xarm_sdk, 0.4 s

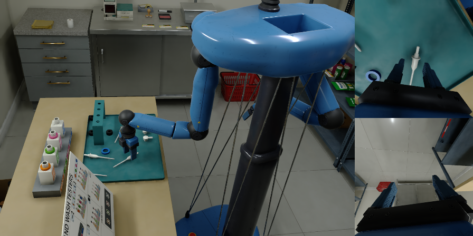R 211 -215 129, 52 0 -85, 0 100 0, 94. L 251 468 37, 3 -6 -100, -96 -28 -1, 49. Base. Camera -945 868 1160, 72 -39 -58, -43 -90 7
right.set_servo_cartesian([210.9, -215.1, 128.7, -179.8, 31.4, -180.0])
right.set_gripper_position(850)
left.set_servo_cartesian([250.9, 467.7, 37.0, -179.5, -3.7, -73.9])
left.set_gripper_position(446)
base.move(0.0, 0.0, 0.0)

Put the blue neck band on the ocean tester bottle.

left.set_servo_cartesian([294.7, 516.5, 73.9, -176.6, 11.3, -91.8])
left.set_gripper_position(562)
